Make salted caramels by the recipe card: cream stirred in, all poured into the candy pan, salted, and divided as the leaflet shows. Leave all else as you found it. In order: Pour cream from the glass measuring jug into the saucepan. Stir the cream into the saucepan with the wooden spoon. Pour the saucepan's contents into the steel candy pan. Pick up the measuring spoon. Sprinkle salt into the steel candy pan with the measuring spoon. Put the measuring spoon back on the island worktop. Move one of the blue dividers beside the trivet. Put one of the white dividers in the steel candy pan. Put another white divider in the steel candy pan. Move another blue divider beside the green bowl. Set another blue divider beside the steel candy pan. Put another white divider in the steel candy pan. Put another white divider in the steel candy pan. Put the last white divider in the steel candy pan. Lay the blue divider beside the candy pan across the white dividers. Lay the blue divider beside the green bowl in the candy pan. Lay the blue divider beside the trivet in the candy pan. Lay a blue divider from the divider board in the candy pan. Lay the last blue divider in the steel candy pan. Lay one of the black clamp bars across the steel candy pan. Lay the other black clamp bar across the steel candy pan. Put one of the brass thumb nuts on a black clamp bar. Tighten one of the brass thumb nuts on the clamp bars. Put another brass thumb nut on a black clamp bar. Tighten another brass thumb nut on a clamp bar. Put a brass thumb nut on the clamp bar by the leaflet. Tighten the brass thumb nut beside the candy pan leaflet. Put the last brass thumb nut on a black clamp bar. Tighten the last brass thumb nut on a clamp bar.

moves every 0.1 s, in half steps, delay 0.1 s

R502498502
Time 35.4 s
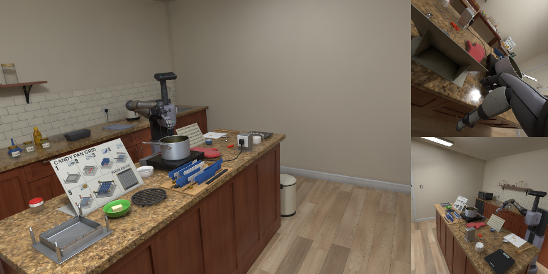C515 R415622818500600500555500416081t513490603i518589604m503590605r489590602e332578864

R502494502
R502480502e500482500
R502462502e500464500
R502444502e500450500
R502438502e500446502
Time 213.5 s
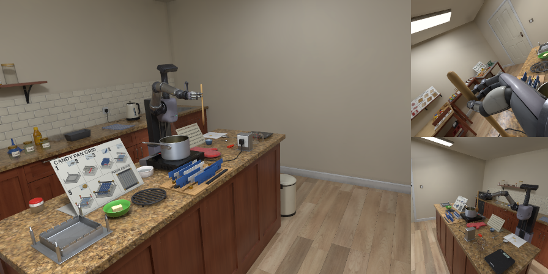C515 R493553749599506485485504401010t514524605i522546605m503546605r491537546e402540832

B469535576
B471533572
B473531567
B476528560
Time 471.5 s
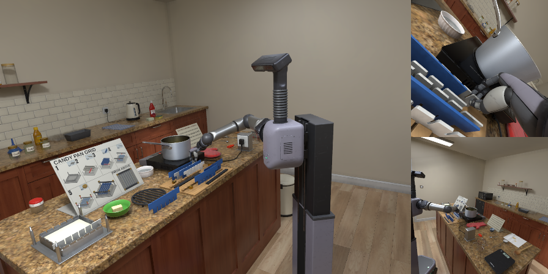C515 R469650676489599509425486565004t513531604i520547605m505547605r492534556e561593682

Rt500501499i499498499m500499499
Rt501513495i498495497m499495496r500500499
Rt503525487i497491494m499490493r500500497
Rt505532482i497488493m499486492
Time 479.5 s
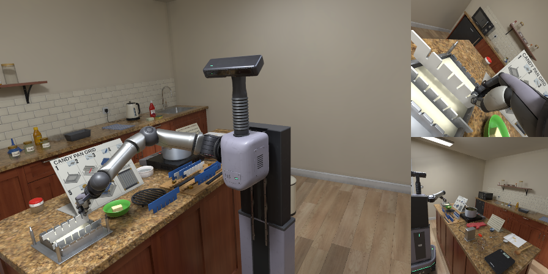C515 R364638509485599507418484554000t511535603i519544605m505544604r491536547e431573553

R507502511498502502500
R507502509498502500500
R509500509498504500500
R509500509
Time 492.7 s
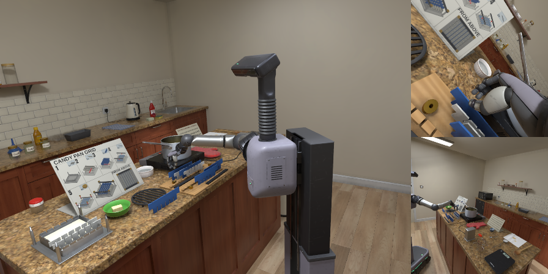C515 R441642633492599506416490553009t513528604i520550605m505550605r492534555e540606613

R500520498
R500518498
R500512498
hold
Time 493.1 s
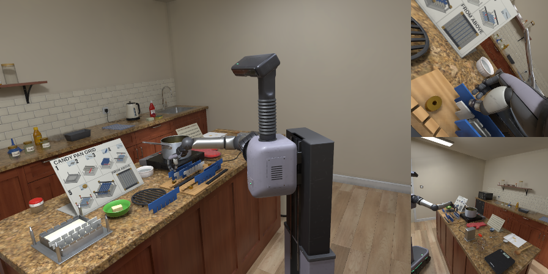C515 R442646633492599506415490552009t513528604i520550605m505550605r492534555e541607613

hold
R500498498
hold
Rt500504500i500496500m500497500
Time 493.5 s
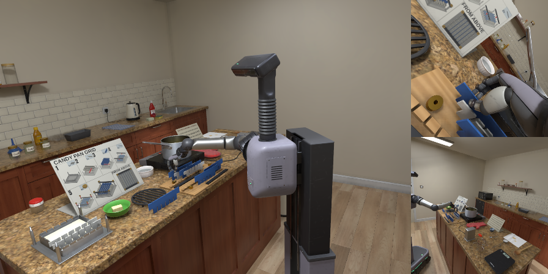C515 R442647633491599506416490552009t513528604i520550605m505550605r492534555e541607613

Ri500495500m500496500
Rt500504500i500494500m500496500
Rt500504500i500495499m500496500
Rt500499500i500499499m500496500
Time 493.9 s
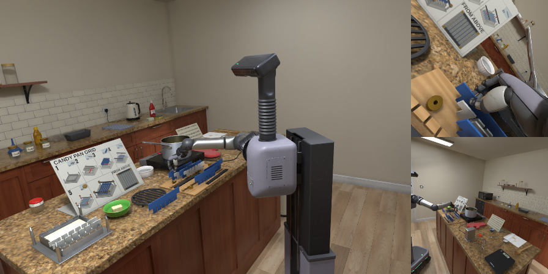C515 R442647633491599506416490552002t513531604i520546606m505546605r492534555e541607613

Rt501507498i499495498m500498499
Rt502520492i498490496m499494496r500500498
Rt504530484i496485493m499489492
Rt504531482i495484492m499487492r500500497
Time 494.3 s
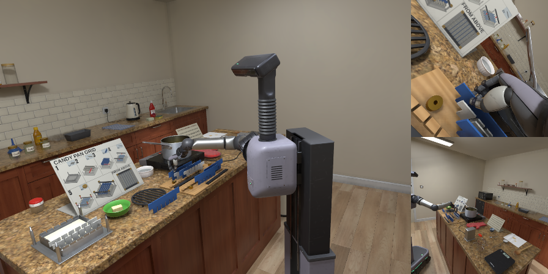C515 R442647633492599506416490552000t513533604i520544605m505544605r492534555e541607613

Rt504530483i494484492
Rm499486492r500500498
Rr500500498
R500496498i494484492r500500498
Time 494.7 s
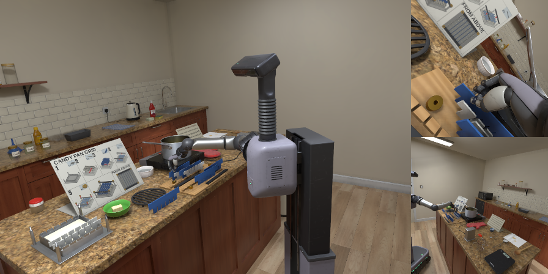C515 R442647633492599506416490552000t513534604i522543605m505544605r492534552e541607613

R500484498
R500466498r500500498
R500442498
R500422498
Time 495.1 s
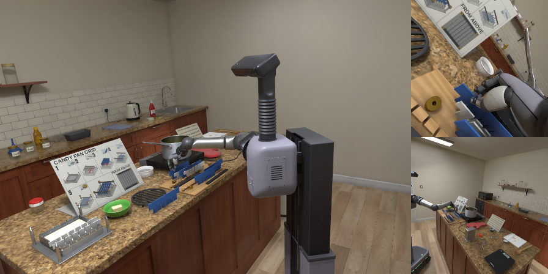C515 R442645633492599506416490552000t513534604i520543605m506544605r492534550e541606613

R500416498r500501499
R500420496
R500442496
R500464498
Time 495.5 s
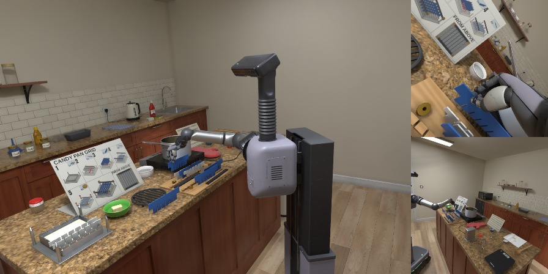C515 R442631633491599506416489552000t513534604i519543605m506544605r492535548e539604613

R500484498t505529483m498485491r500501499
hold
hold
hold
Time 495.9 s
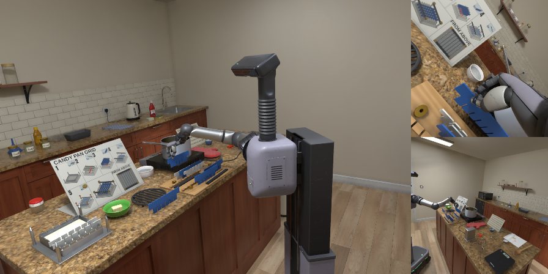C515 R442627633491599506416490552000t513534604i519544605m504544605r492536547e539603614

hold
R484486460
R468476422502502500500
R455478393
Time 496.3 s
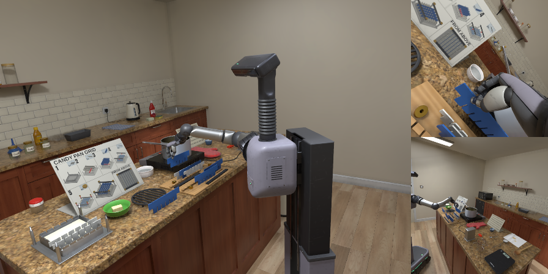C515 R441626631491599506416490553000t513534604i519544605m504544605r492536547e538602614

R454488386502504498500
R454496386
R454500388
R454500388502502500500
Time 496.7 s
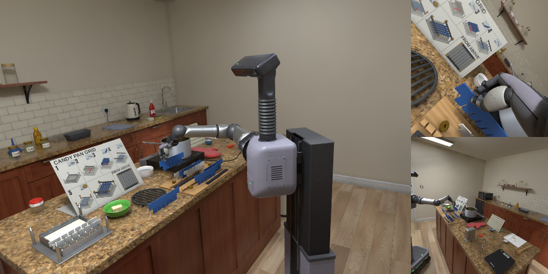C515 R433623612492599508417489554000t513534604i519544605m504544605r492536547e530589613

R454502386502502500500
R454502384502502500500
R454502386502502500500
R454502386502502500500
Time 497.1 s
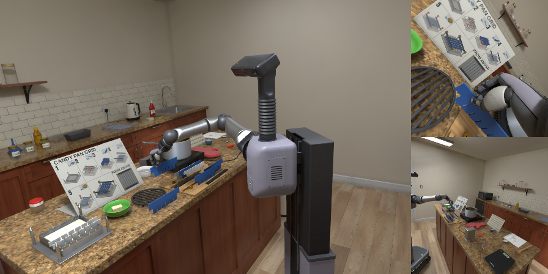C515 R424624592492599509417489555000t513534604i519544605m504544605r492536547e516574607

R454504386502502500500
R454506386502502500500
R454508386502502500500
R454510386502502500500
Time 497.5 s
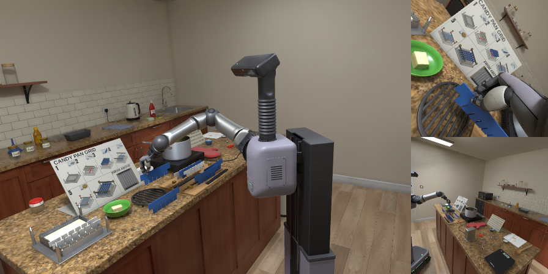C515 R416625572493599510418488556000t513534604i519544605m504544605r492536547e501565594

R454510386502502500500
R454510386502502500500e435506407
R456508387502502500500e440516403
R456510389502502500500e446522400
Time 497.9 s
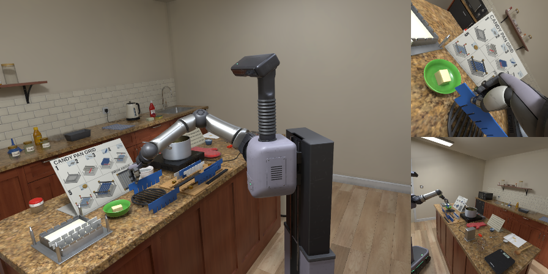C515 R407627552493599512419488557000t513534604i519544605m504544605r492536547e488563577

R456508389502502500500e453526394
R457508393502502500500e459534393
R462508399
R473506429
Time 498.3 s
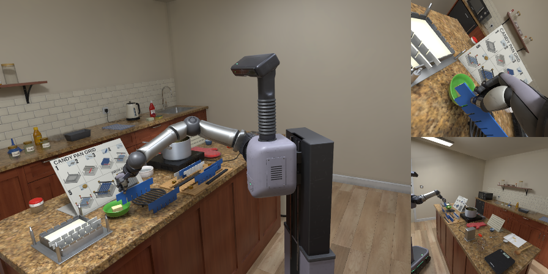C515 R398629532494599513420487558000t513534604i519544605m504544605r492536547e478568558

R486502458
hold
Rt504529484m500485490
R502496500
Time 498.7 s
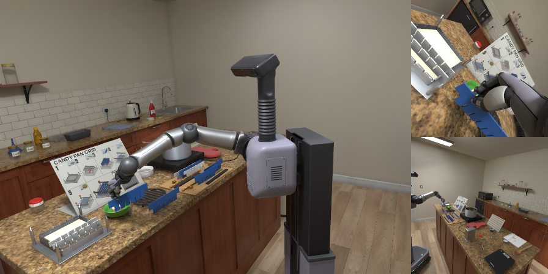C515 R395631522494599513420487559000t513534604i519544605m504544605r492536547e476572548

hold
hold
hold
hold
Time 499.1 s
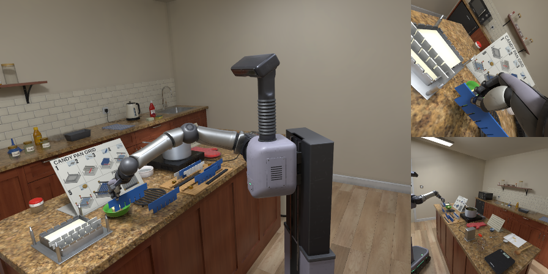C515 R394631523494599513420487559000t512534604i519544605m505544605r492536547e476572548

hold
hold
R504496500
hold
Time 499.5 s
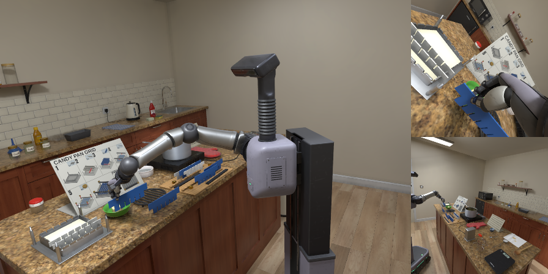C515 R394631523494599513420487559000t512534604i519544605m505544605r492536547e476572548

hold
hold
hold
hold
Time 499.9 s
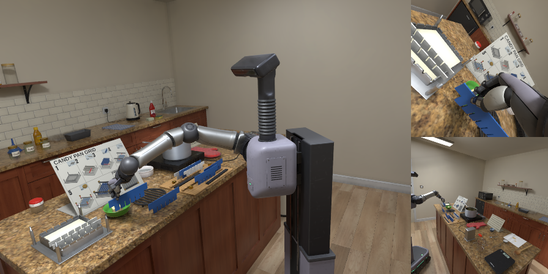C515 R395630523494599513420487559000t512534604i519544605m505544605r492536547e476572548

hold
hold
hold
hold
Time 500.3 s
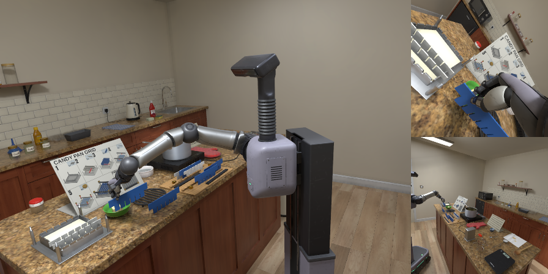C515 R395630523494599513420487559000t512534604i519544605m505544605r492536547e476572548

R502530498502500500500
R502564498502498502500
R502588498502496502500
R502586498502496504500
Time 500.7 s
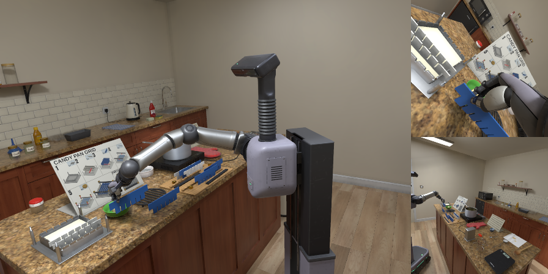C515 R395635523493599514420486558000t512534604i519544605m505544605r492536547e476574547

R504558498e494532499
R504526498
hold
hold
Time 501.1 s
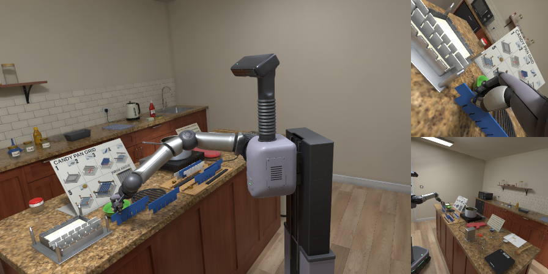C515 R395647523491599514419485557000t512534604i519544605m505544605r492536547e474580547

hold
R502500498
R502504498
R502506498
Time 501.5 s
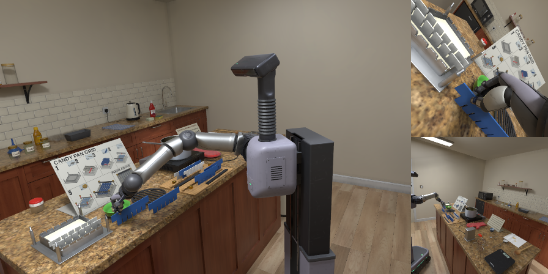C515 R395647523491599514419485557000t512534604i519544605m505544605r492536547e474580547

R502506498
hold
R502502500
hold
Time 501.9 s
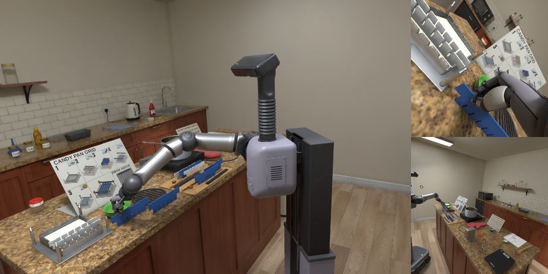C515 R395649523491599514419485557000t512534604i519544605m505544605r492536547e474581546

R502500498
R502500498
hold
R504502498
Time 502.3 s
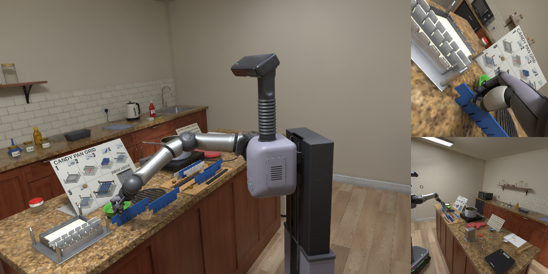C515 R394649523491599514419485557000t512534604i519544605m505544605r492536547e474581546

hold
hold
R502498500
hold
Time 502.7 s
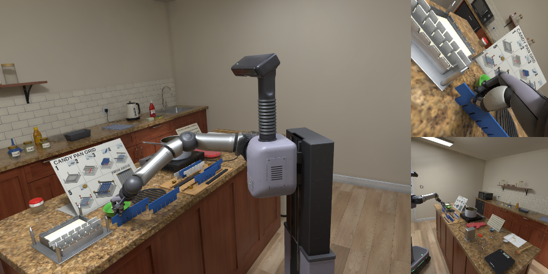C515 R395649523491599514419485557000t512534604i519544605m505544605r492536547e474581546

hold
hold
hold
hold
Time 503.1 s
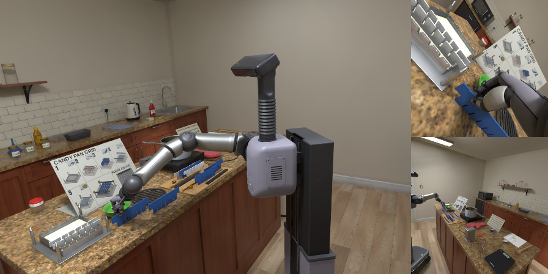C515 R395649523491599514419485557000t512534604i519544605m505544605r492536547e474581546

Rt502515494i498491497m500492496
Rt500499500i500499500m500499500
Rt500499500i500502500m500501500
Rt500498500i500503500m500503500
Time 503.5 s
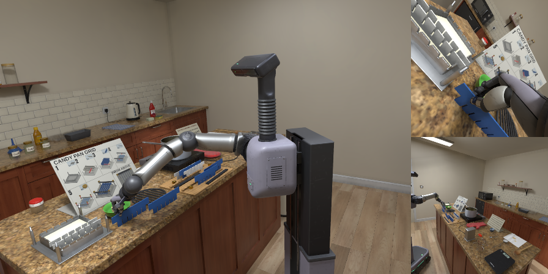C515 R395649523491599514419485557000t513533604i520544606m505544605r492536547e474581547

Rt500498500i500504500m500504500
Rt500497500i500504500m500504500
Ri500504500r500499501
Rr500499504
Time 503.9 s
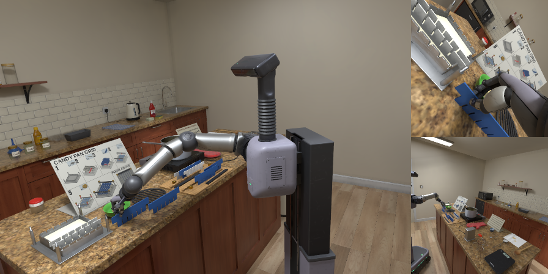C515 R395650523491599514419485557006t512530604i520548606m505548605r492536547e474581546

Rm500501500r500499504
Rr500499505
Rt500499500r500499504
Rr500499504
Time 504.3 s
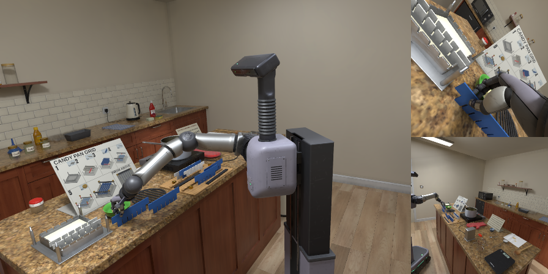C515 R395650523491599514419485557009t512529604i520551606m505550605r492534551e474581546

hold
hold
hold
hold
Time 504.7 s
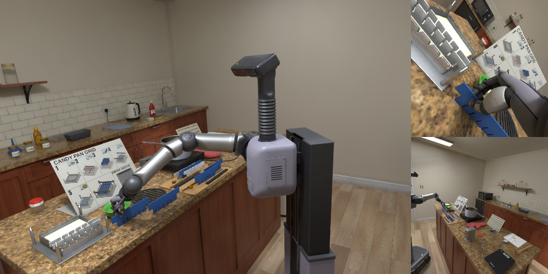C515 R395650523491599514419485557010t512528604i520551606m505550605r492533555e474581546

hold
hold
R502486498t500501500
R502472500500498500500
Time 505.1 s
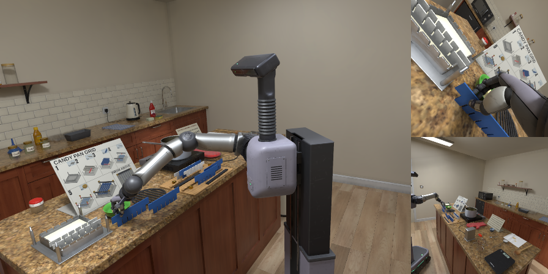C515 R395650523491599514419485557010t512528604i520551606m505550605r492533555e474581546

R506448515500492500500
R510432537500482500500
R514438572500468500500
R521456601500454500500e542454631
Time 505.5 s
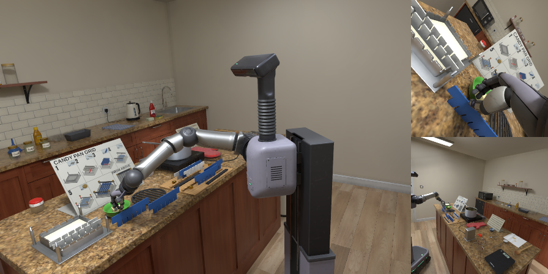C515 R395642525491599514416485553009t512529604i520551606m505550605r492533555e476575551

R526472617500446500500e555472645
R528478620500444500500e569488644
R528478620500444500500
R524478611500446500500
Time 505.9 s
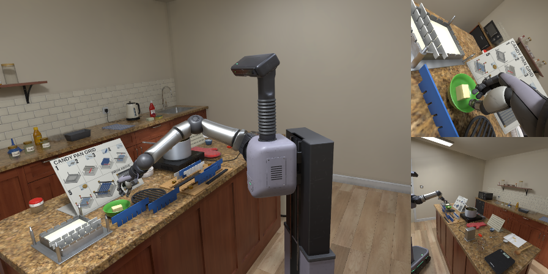C515 R398636545487599511404485525009t512529604i520551606m505550605r492533555e485568576

R516484576500462500500
R508492535
hold
hold
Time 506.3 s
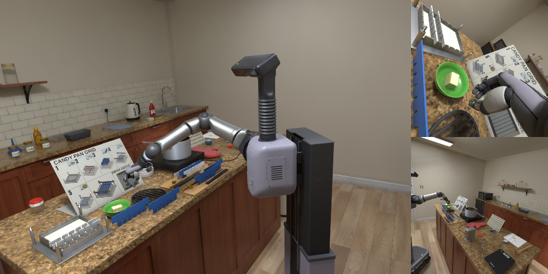C515 R402633560484599507401484500009t512529604i520551606m505550605r492533555e495569590

hold
hold
hold
B496501500
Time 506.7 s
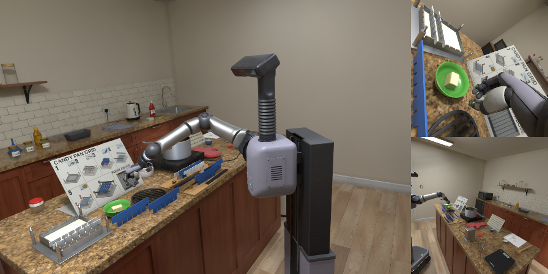C515 R401633560485599507401485500009t512529604i520551606m505550605r492533555e495569590

B484505501
B470511501
B462514502
B464513502
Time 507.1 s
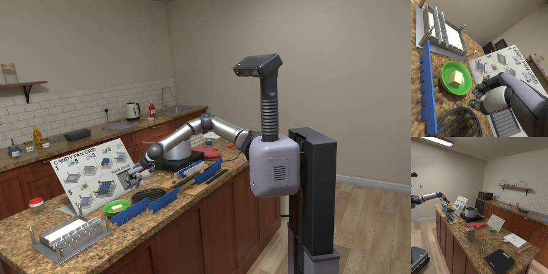C515 R407634559485599507401485500009t512529604i520551606m505550605r492533555e502569589

R502498498 B475508501
B490503500
hold
hold
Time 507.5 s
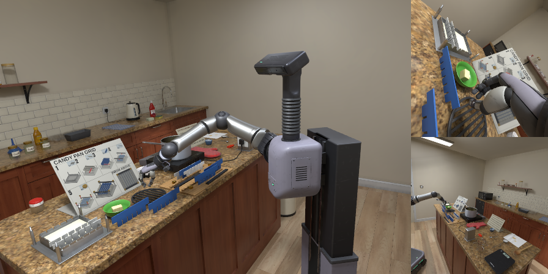C515 R421632555484598507401484500009t512529604i520551606m505550605r492533555e513569585

hold
hold
hold
hold
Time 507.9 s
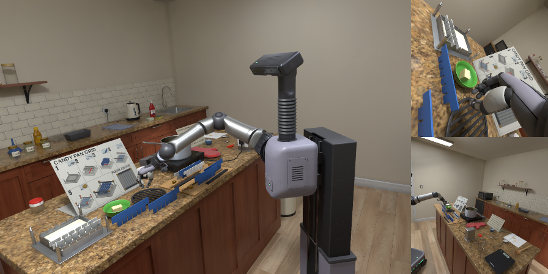C515 R419633555485599507401485500009t512529604i520551606m505550605r492533555e512569585

hold
R520500536500508500500
R540498575498514500500
R555498602498518500500
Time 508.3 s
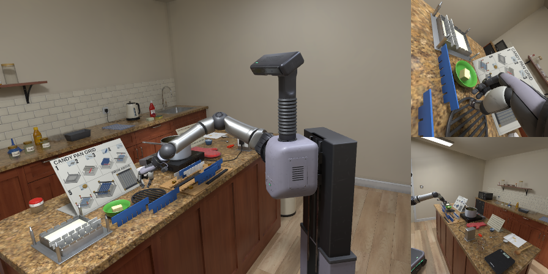C515 R419633556485599507401485501009t512529604i520551606m505550605r492533555e513569586

R559500607498520500500
R559502607498520500500
R557502605498520500500
R555502604498520500500
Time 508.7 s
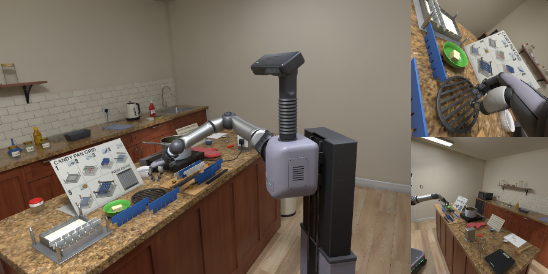C515 R429633576486599507402485513009t512529604i520551606m505550605r492533555e526573598

R557502605498520500500
R557500607498520500500
R557500607498520498500
R555502606498520498500
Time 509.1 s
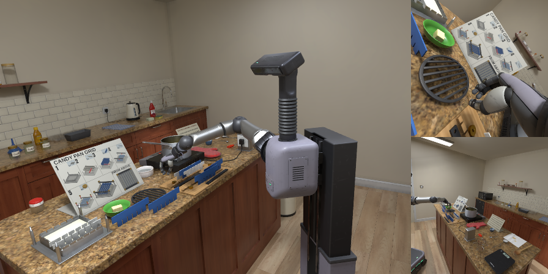C515 R439634595486599507404485525009t512529604i520551606m505550605r492533555e540582606

R555502606498522498500
R555502606498522500500e552574505
R557502607498520500500
R557502607498520500500
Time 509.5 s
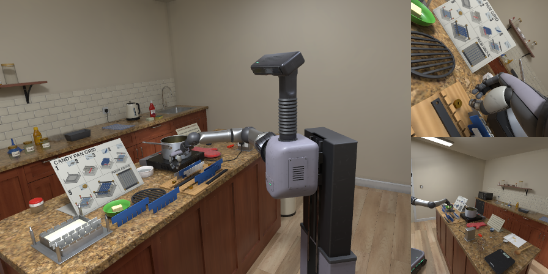C515 R449634615488599507408486538009t512529604i520551606m505550605r492533555e551597609

R557502607498520500500
R555500606500522498500
R555502606500522498500
R553500602498520500500
